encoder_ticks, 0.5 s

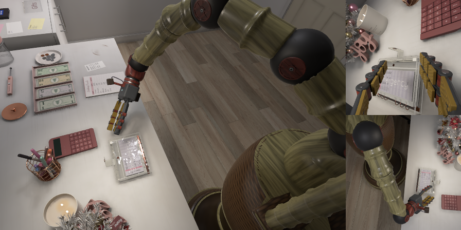R joints -27 65 7 74 54 71 88, 481 470 81, -61 55 -57, 73 11 -68, 63. Torso joints 263. Camera 9 512 767, 53 -33 -78, -40 -91 11
1739,2788,2130,2894,2661,2861,3049,63,263

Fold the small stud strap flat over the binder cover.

1738,2788,2127,2889,2657,2865,3053,2,263
